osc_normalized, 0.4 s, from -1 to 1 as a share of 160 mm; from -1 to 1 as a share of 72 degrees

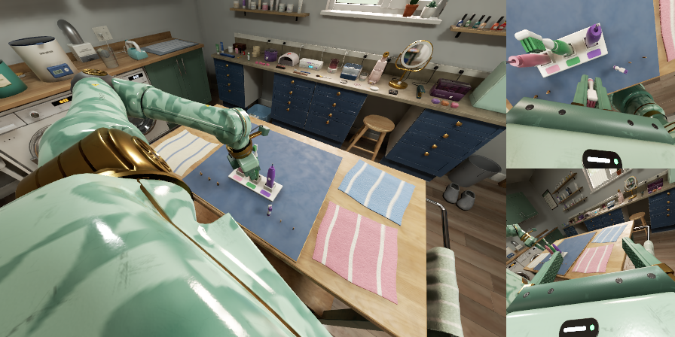R 311 -328 247, 70 71 -4, 69 -69 -22, 110. L 315 335 167, 23 -7 -97, -28 -96 1, 12. Base. Camera 89 60 601, 43 50 -75, 76 -65 0

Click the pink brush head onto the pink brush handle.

[0.000, 0.000, 0.000, 0.000, 0.000, 0.000, -1.00, 0.099, 0.531, 0.164, 0.003, -0.004, 0.344, 1.00, 0.000, 0.000, 0.000]
